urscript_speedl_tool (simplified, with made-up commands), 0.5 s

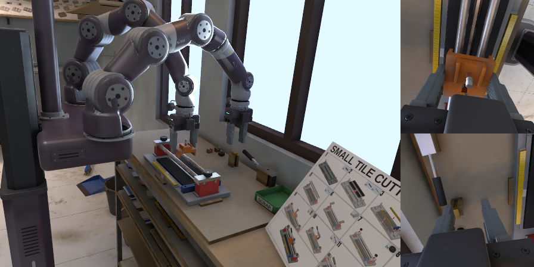R 157 354 1053, 0 100 0, -87 0 -49, 45. L -37 373 992, 0 100 0, -87 0 -49, 66. Base. Camera 497, 2 30 95, 100 -6 0

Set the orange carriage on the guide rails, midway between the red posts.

right: speedl(in_tool([0.000, 0.000, 0.000, 0.00, 0.00, 0.00]), a=5)
right: rq_move(133)
left: speedl(in_tool([0.001, 0.000, 0.054, 0.01, 0.00, 0.00]), a=5)
left: rq_move(105)
set_base([0.000, 0.000, 0.000])
